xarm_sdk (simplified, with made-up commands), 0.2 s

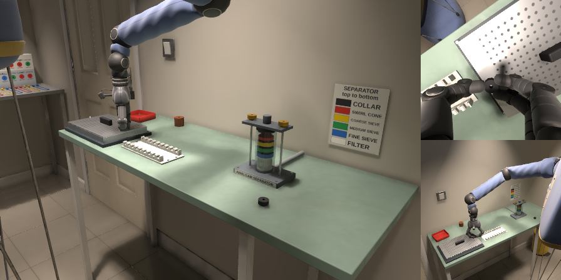R 703 -147 895, -1 1 -100, 94 33 0, 14, tips 0 -21 158, 15 15 160, -15 14 160. Base. Camera -481 -652 1267, 94 12 -32, 13 -99 0
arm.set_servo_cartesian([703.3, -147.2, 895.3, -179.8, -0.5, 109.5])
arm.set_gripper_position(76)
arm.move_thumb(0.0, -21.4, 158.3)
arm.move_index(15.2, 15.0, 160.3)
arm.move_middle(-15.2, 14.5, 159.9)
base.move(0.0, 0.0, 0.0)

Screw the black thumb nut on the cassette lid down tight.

arm.set_servo_cartesian([704.2, -146.4, 895.6, -179.8, -0.6, 103.3])
arm.set_gripper_position(3)
arm.move_thumb(0.0, -19.9, 157.2)
arm.move_index(15.2, 14.0, 159.3)
arm.move_middle(-15.2, 13.5, 158.8)
